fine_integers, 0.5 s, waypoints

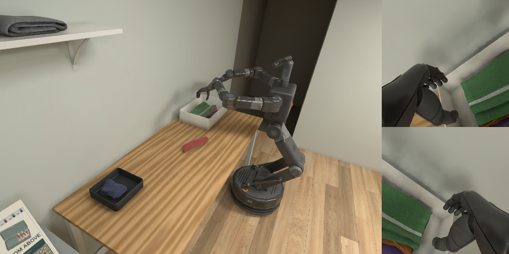R 648 -154 254, 14 0 -99, 99 -1 14, 63, tips 15 8 125, 21 86 125, 4 86 125, -13 87 122, -27 89 109. L 648 115 253, 14 0 -99, -99 0 -14, 64, tips 15 -7 124, 21 -87 126, 4 -86 125, -13 -87 121, -27 -89 109. Base. Camera -152 1863 1052, 40 -77 -50, -87 -49 5
64765,-15359,25401,21551,21396,1464,6334,1491,773,12451,2074,8582,12496,379,8631,12513,-1268,8680,12164,-2737,8908,10910,64779,11459,25328,-21476,21512,-1498,6398,1496,-741,12417,2107,-8653,12559,381,-8626,12525,-1259,-8686,12146,-2735,-8922,10918,0,0,0

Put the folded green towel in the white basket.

56084,-15975,26196,21533,21404,1476,7877,1488,-98,12455,2079,9376,12501,375,9400,12513,-1272,9452,12167,-2739,9506,10754,56059,13276,26119,-21474,21524,-1514,7854,1490,89,12419,2110,-9313,12562,377,-9396,12526,-1263,-9458,12149,-2768,-9515,10714,1,5,0
